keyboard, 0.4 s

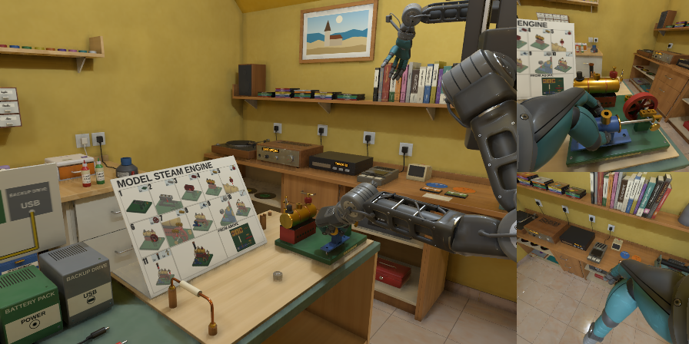R 535 -57 1550, -49 87 -2, 59 34 73, 96, tips 15 -12 123, 21 106 124, 4 106 125, -13 107 122. L 231 418 985, 33 81 49, 82 2 -58, 12, tips 15 -33 123, 24 -60 124, 5 -59 125, -10 -43 56. Base. Camera 503, 0 24 97, 100 -1 0

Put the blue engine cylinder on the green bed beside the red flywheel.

L> f3 x12 thumb 1 0 0 middle 0 -1 0
